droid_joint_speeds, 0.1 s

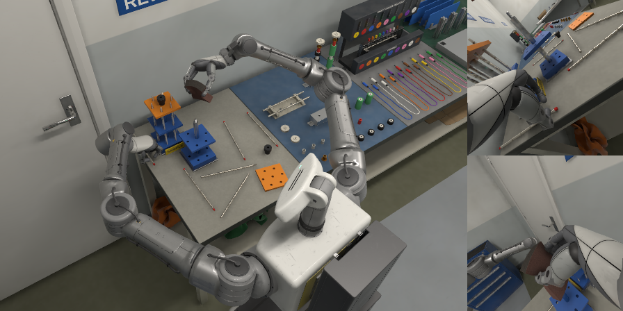R joints 85 62 -52 87 134 -56 35, 676 -91 349, -42 76 -50, 88 48 0, 36, tips 13 20 135, 25 73 136, 7 71 136, -11 74 132. L joints 83 39 -74 61 131 -64 -72, 758 85 34, 8 -15 -98, 13 98 -14, 5, tips 17 -35 122, 18 -66 124, 7 -47 80, -11 -44 72. Torso joints 569. Base. Camera -240 538 1362, 47 -42 -78, -65 -76 1

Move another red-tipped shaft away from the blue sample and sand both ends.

[0.00, 0.00, 0.00, 0.00, 0.00, 0.00, 0.00, 0.80, 0.000, 0.000, 0.000, 0.000, 0.000, 0.000, 0.000, 0.000, 0.000, 0.000, 0.000, 0.000, -0.03, -0.03, 0.01, -0.06, -0.01, -0.01, -0.04, 0.96, 0.000, 0.000, 0.000, 0.000, 0.000, 0.000, 0.000, 0.000, 0.000, 0.000, 0.000, 0.000, 0.000, 0.000, 0.000, 0.00]
